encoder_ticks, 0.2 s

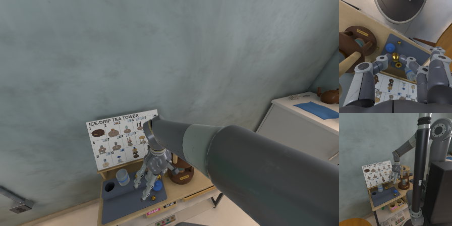R joints -11 -8 30 128 -11 70 -123, 304 250 253, -4 4 -100, -77 64 5, 15, tips 0 -20 176, 30 103 173, 0 19 178, -30 100 174. Torso joints 645. Base. Camera 27 167 811, 81 9 -58, 12 -99 0
1920,1955,2386,3506,1922,2841,648,15,0,-20,176,30,103,173,0,19,178,-30,100,174,645,0,0,2048

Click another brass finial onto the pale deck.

1932,1923,2358,3448,1892,2956,625,1,0,-7,171,30,108,170,0,0,170,-30,96,176,645,0,0,2048
